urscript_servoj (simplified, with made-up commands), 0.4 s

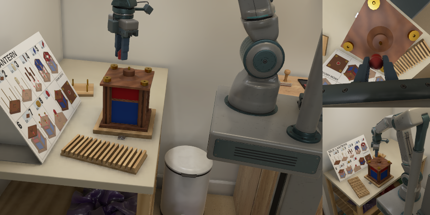R joints -7 16 -11 115 5 48 125, 490 -21 253, 2 1 -100, -74 67 -1, 25. Torso joints 549. Base. Camera 170 1045 619, 14 -89 -44, -98 -20 8
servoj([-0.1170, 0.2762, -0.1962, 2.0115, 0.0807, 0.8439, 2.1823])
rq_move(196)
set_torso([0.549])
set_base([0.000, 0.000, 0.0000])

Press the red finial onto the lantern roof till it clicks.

servoj([-0.0910, 0.2607, -0.1908, 2.1086, 0.0779, 0.7727, 2.0793])
rq_move(219)
set_base([0.000, 0.000, 0.0005])
